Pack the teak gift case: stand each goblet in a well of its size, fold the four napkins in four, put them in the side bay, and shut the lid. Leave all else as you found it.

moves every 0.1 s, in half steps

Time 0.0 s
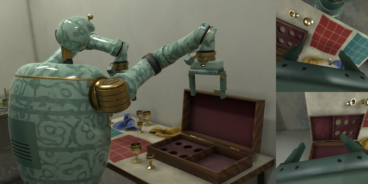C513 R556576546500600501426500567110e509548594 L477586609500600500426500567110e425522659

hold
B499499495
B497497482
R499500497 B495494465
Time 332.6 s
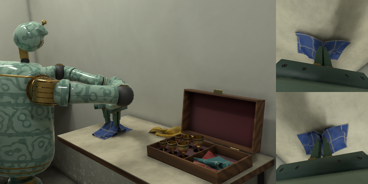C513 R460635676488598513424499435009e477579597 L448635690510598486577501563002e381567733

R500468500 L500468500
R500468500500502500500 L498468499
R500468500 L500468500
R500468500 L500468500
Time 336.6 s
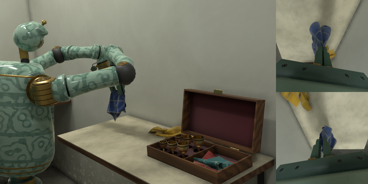C513 R471593670506596527422521442008e481554586 L460593685527596499579479558002e386541725

R498472474496500503500 L498472472496500503500
R498474474495500504500 L498472474496500503500
R499474475 L498472477498500504500
R500474473498500504500 L500472473498500504500
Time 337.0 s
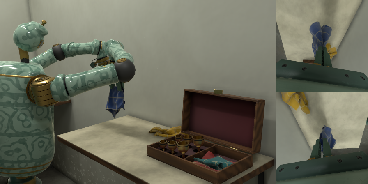C513 R471587665503597525421518441008e481550581 L460587679524597497579482558002e387537721

R498472472496500503500 L498472472498500504500
R498472474495500504500 L498472474496500503500
R497474476 L498474474496500503511
R498478477498500504500 L498478477
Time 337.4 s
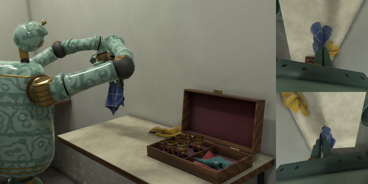C513 R471581659501597523421514440008e481546577 L460581673521598495580486559004e389533717

R498480481498500504500 L498480481499502502527
R499488488 L494486495
R499496497 L488492510499500502503
L481494520
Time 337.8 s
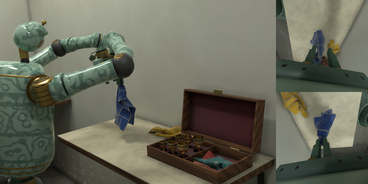C513 R471578656499598522421513440008e480544575 L459578672520598494580487558034e389532716

L475490523
L472490524e472490524
L472490524500500500505e474488520
L474490525
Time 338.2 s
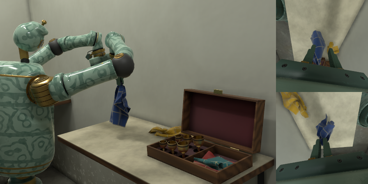C513 R471578656499598522421513440008e480544576 L454576677520598494580487559039e383530721

L474492525
L470500527
L468510533
L465522538501498503500
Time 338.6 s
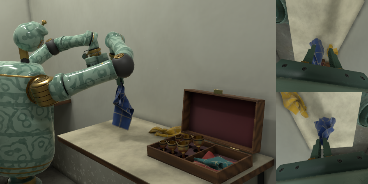C513 R471578656499598522421513440008e480544576 L448576683520598494580487559039e377530727

L462530543500498504500
L462534543
L461536545500500504500
L459536544500498504500
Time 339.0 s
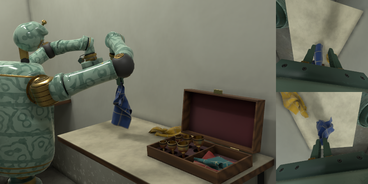C513 R471578656499598522421513440008e480544576 L440583692518598494580489559039e369535735

L460534543500498504500
L462534543
L462534543498500504500
L464530540500498504500
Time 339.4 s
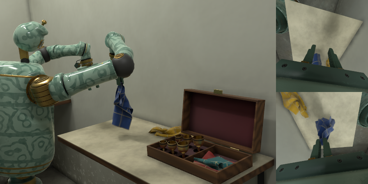C513 R471578656499598522421513440008e480544576 L433590700516598494580491560039e360541741

L469526534
L479520523
L486512513499500502500
L493504505
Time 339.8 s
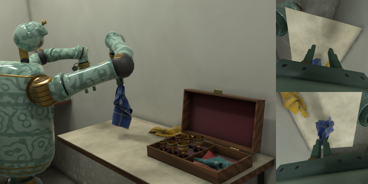C513 R471578656499598522421513440008e480544576 L427595707514599493579493561039e355544744

hold
hold
hold
hold
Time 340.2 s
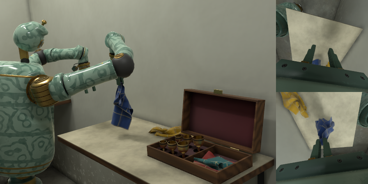C513 R471578656499598522421513440008e480544576 L427596707514599493579493561039e354544744

hold
hold
hold
hold
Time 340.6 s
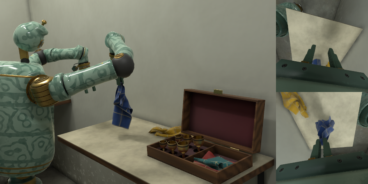C513 R471578656499598522421513440008e480544576 L427596707514599493579493561039e354544744

hold
hold
hold
hold
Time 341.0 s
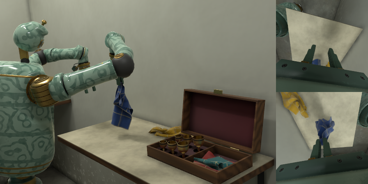C513 R471578656499598522421513440008e480544576 L427596707514599493579493561039e354544744

hold
hold
hold
hold
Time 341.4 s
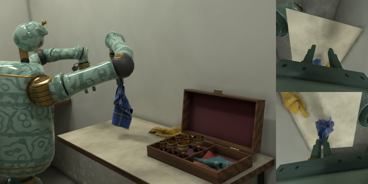C513 R471578656499598522421513440008e480544576 L427596707514599493579493561039e354544744

hold
hold
hold
hold
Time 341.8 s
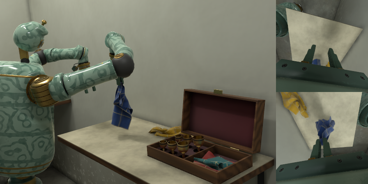C513 R471578656499598522421513440008e480544576 L427596707514599493579493561039e354544744

hold
hold
hold
hold
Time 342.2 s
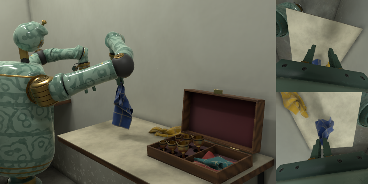C513 R471578656499598522421513440008e480544576 L427596707514599493579493561039e354544744

hold
hold
hold
hold
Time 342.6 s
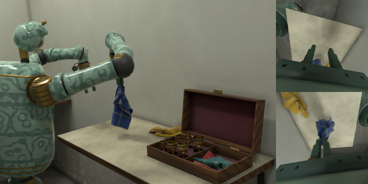C513 R471578656499598522421513440008e480544576 L427596707514599493579493561039e354544744

R497502501498500499500 L496500503498500499500
R497508501496500500500 L494500504496500498500
R495516504493502501500 L489500508493500496500
R493522505491502500500 L486498511488502496500
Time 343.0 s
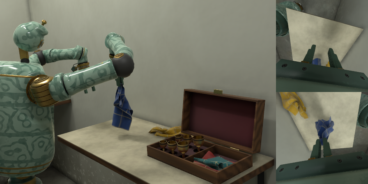C513 R471580657499598519420511440008e480544577 L426596708515598491579494561039e352546745

R489528508489502499500 L481498515488502496500
R487530512489502499500 L481500515490500497500
R485530517 L484502514495500497500
R484530519 L486502513496500498500
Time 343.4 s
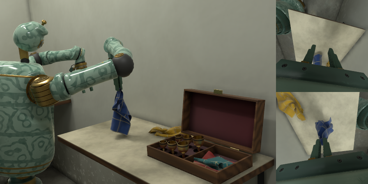C513 R468587660500599512420507441009e480545583 L422596712517597484579496561039e345549747

R483528520 L487502512
R482528522 L489502512
R482528522 L489502512
R482526522 L490502511
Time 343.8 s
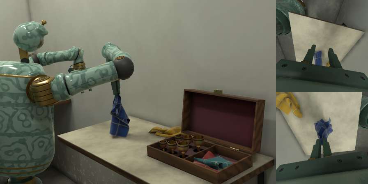C513 R465593664500599512420507441009e480549588 L420597714518597483579496561039e342550747

R482526522 L491500509
R481526524 L493500510
R481526524 L493500510
R481526524 L493502510
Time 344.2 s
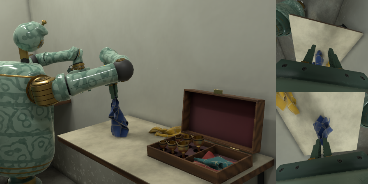C513 R461599669500599512420507441009e479552593 L418597716518597483579496561039e340551748

R482526522 L492502507
R482524522 L492502507
R481524524 L494500508
R481526524 L493500510
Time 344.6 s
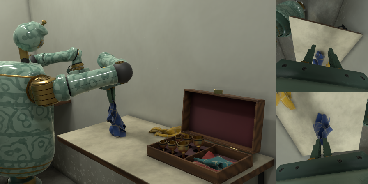C513 R457605674500599512420507441009e478555599 L417597718518597483579496561039e338551748

R481524524 L493500510
R481524524 L492502507
R481524524 L492502507
R481524524 L491500509
